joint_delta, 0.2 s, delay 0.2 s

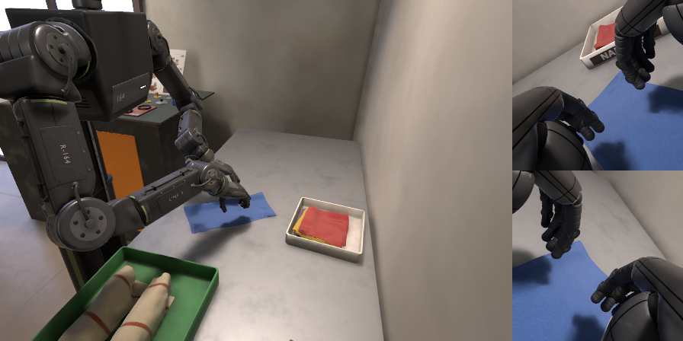R joints 15 28 -59 108 18 -49 23, 378 16 857, -2 16 -99, 74 66 9, 45, tips 13 11 104, 17 68 105, 3 68 105, -11 69 102, -23 71 92. L joints 14 42 -75 123 -19 -77 94, 338 100 858, 11 -12 -99, -98 -17 -9, 46, tips 13 -10 105, 17 -68 106, 3 -69 106, -10 -69 102, -23 -71 92. Torso joints 851. Base. Camera 510 -711 1383, -7 88 -48, 99 10 3

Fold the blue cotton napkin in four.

R518481484433537521475499t500500500i500500500m500499500r500500500l500500500 L494491507447520543513501t500500500i500500500m500500500r500499500 B500500500
